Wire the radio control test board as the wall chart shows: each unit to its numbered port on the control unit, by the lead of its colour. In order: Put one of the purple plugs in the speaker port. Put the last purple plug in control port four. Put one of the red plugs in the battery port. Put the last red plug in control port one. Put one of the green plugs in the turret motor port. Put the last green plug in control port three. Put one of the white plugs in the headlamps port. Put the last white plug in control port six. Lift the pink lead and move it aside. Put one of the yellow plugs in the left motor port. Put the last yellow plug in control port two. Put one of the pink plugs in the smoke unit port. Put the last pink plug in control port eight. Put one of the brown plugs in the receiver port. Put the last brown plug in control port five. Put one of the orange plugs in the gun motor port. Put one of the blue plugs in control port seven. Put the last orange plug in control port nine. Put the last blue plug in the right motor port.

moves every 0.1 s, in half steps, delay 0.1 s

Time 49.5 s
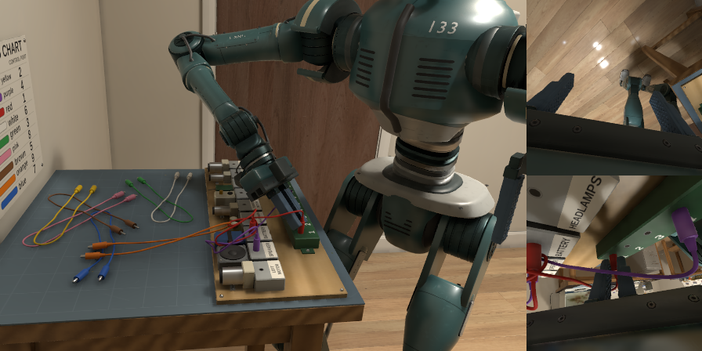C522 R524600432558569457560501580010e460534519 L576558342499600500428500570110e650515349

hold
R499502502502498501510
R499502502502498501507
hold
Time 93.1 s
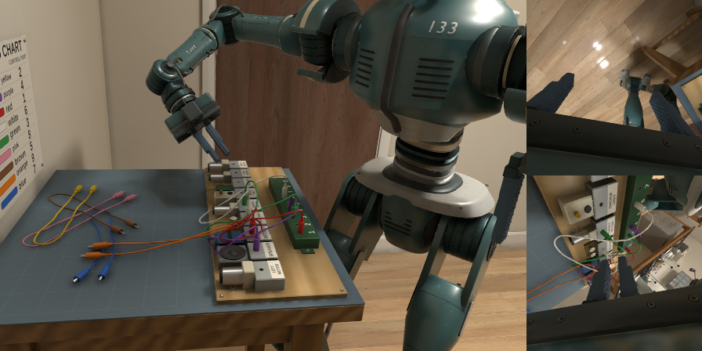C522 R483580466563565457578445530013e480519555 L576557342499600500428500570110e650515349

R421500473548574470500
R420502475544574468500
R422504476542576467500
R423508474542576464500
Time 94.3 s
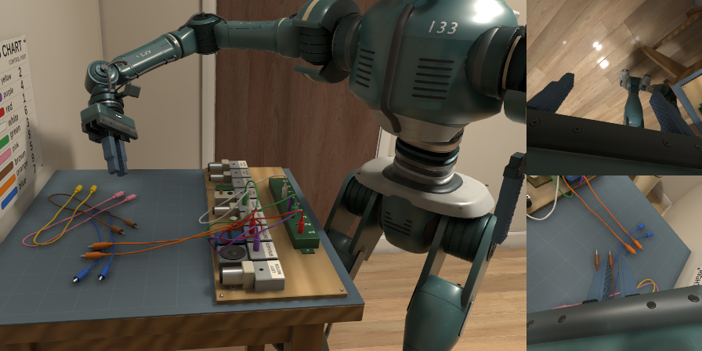C522 R433586449529571436451454426013e467524538 L576557342499600500428500570110e650516349

R429526475516578452500
R431530476512576451500
R436534479510572455500
R450536483506554466500
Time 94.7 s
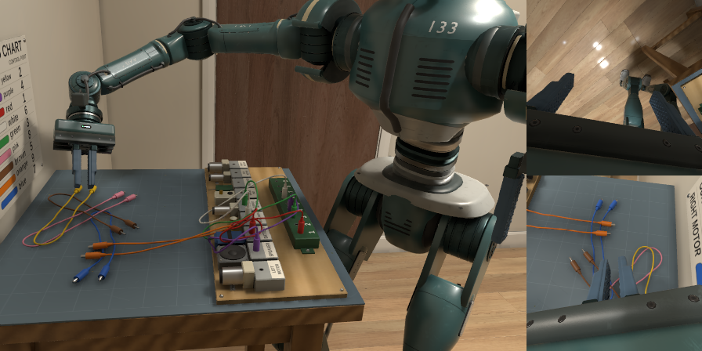C522 R418592444516571431408486464013e463526530 L576557342499600500428500570110e650515349

R463536488503534479500
R479528492502516489500
R490518497
R497508501
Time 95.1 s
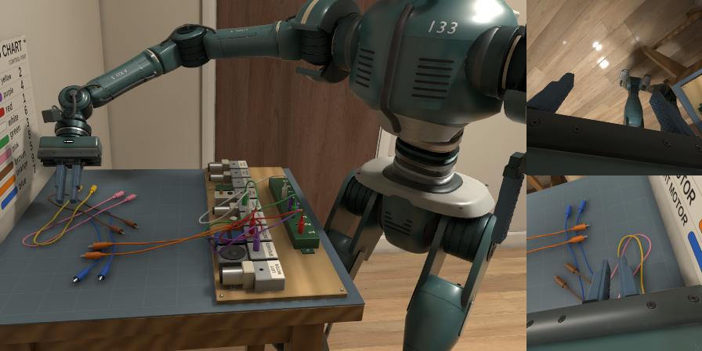C522 R411598442511571430401501485013e461530523 L576557342499600500428500570110e650515349

hold
R500500500
hold
R500502500
R497516501
R496532502
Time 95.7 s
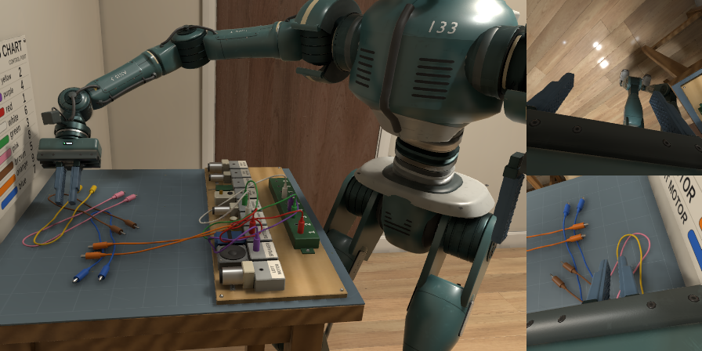C522 R411599442511571430401500485013e461530522 L576557342499600500428500570110e650515349

R496544502
R497546501
R498534499
R498520499
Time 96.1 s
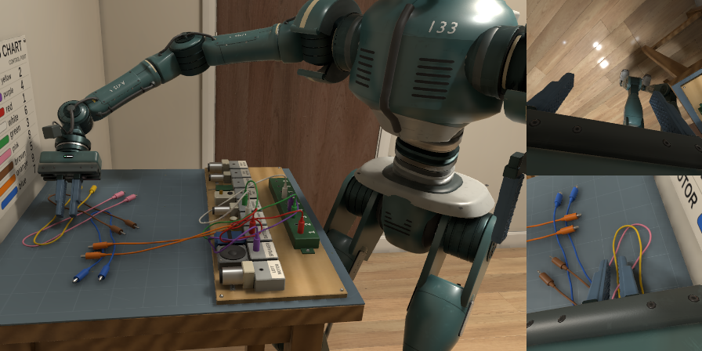C522 R411607442511571430401501484013e460535519 L576557342499600500428500570110e650516349

R499508502
hold
hold
hold
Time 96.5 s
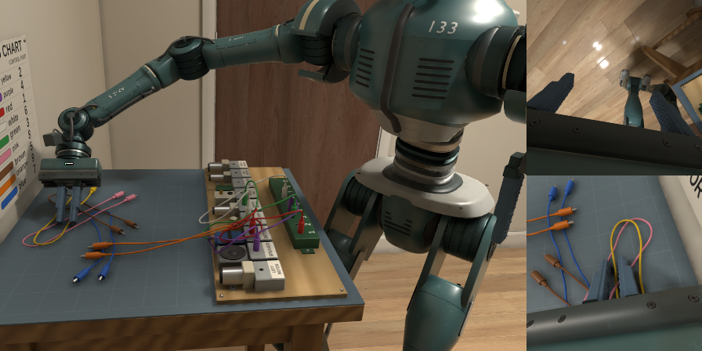C522 R410610442511571430401500485013e460536518 L576557342499600500428500570110e650515349

R500500500500500500487
hold
hold
hold
hold
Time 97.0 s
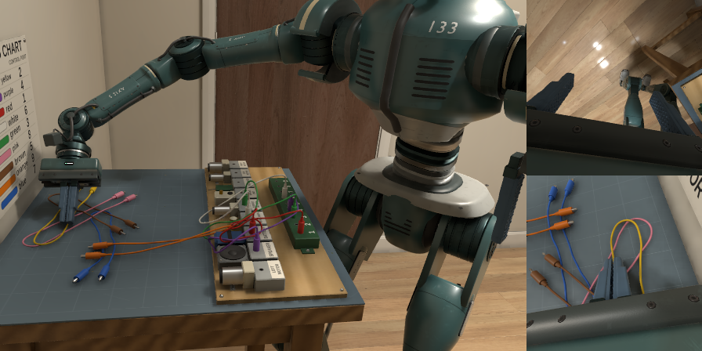C522 R410610442511571430401500485000e460536518 L576557342499600500428500570110e650515349

hold
R500498500
R500490500
R503470499
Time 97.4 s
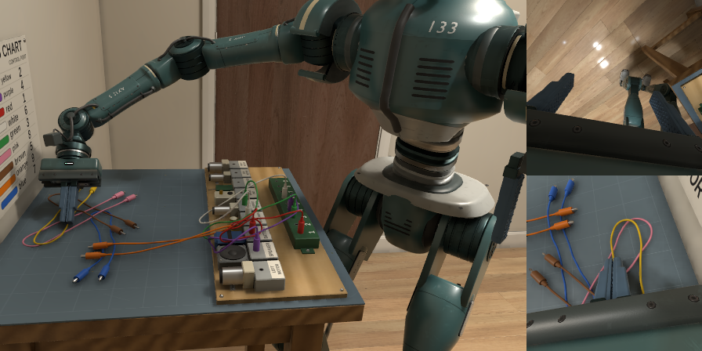C522 R410610442511571430401500485000e460536518 L576557342499600500428500570110e650515349

R504444500
R507426500
R510420499
R517420498e508460535
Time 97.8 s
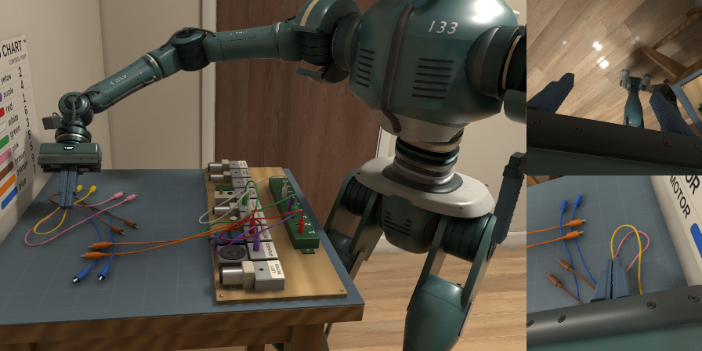C522 R411600442511571430401500485000e461531523 L576557342499600500428500570110e650515349

R522420499e509460533
R524420498
R526422499
R531424499
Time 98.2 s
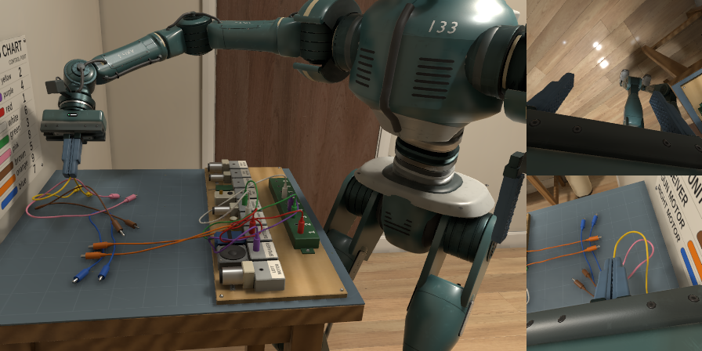C522 R415582442511571430401500485000e463523530 L576557342499600500428500570110e650515349

R533424498
R532424500
R531428502
R527442502
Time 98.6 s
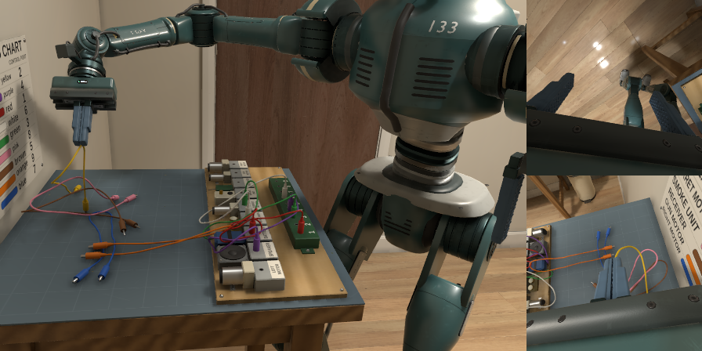C522 R422566442511571430401500485000e466519537 L576557342499600500428500570110e650515349

R518460501
R509480501
R504492500
hold
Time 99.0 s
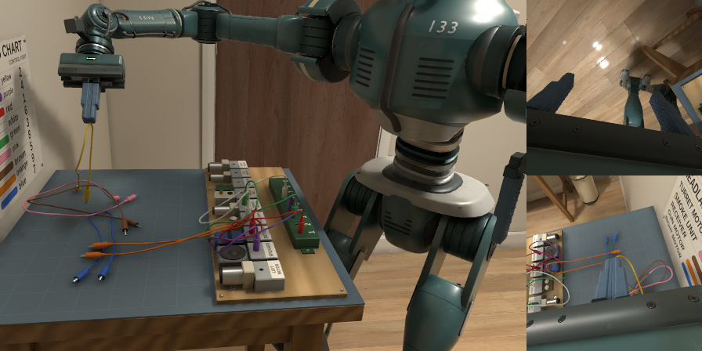C522 R426557442511571430401500485000e468518540 L576557342499600500428500570110e650515349

hold
hold
R498500499
hold
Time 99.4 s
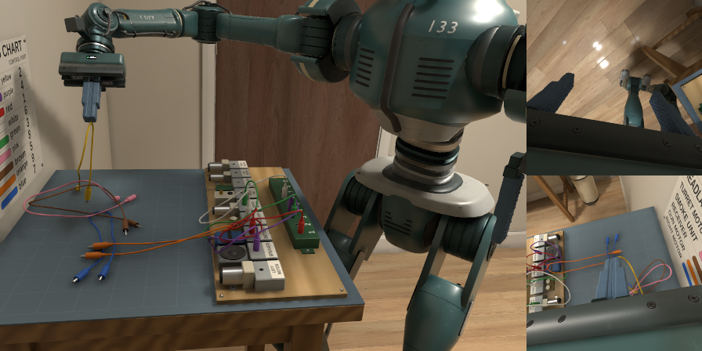C522 R426557442511571430401500485000e468518540 L576557342499600500428500570110e650515349

hold
hold
hold
hold
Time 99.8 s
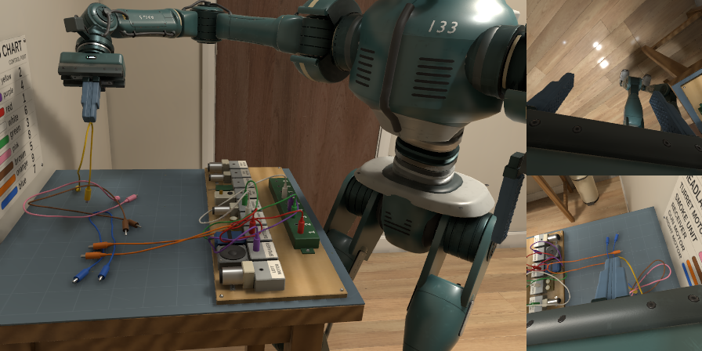C522 R426557442511571430401500485000e468518539 L576557342499600500428500570110e650515349

hold
hold
hold
hold
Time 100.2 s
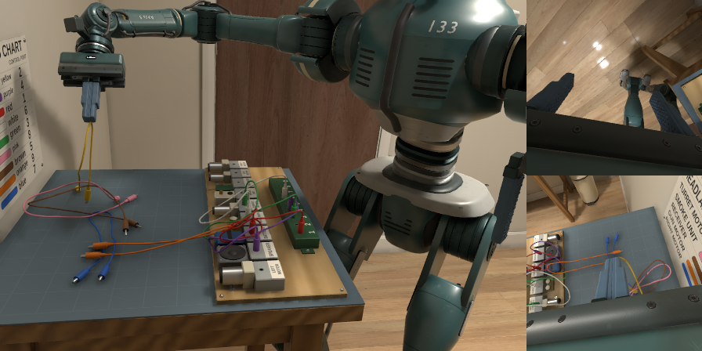C522 R426557442511571430401500485000e468518539 L576557342499600500428500570110e650515349

hold
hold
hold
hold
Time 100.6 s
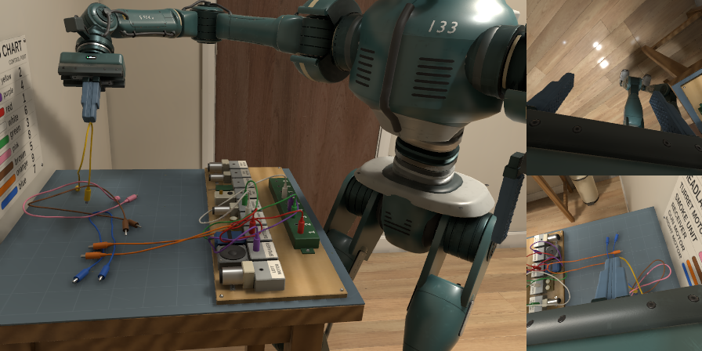C522 R426557442511571430401500485000e468518539 L576557342499600500428500570110e650515349

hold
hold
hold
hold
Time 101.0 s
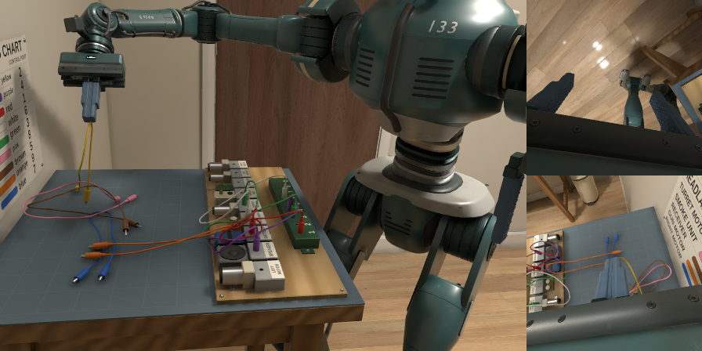C522 R426557442511571430401500485000e468518539 L576557342499600500428500570110e650515349

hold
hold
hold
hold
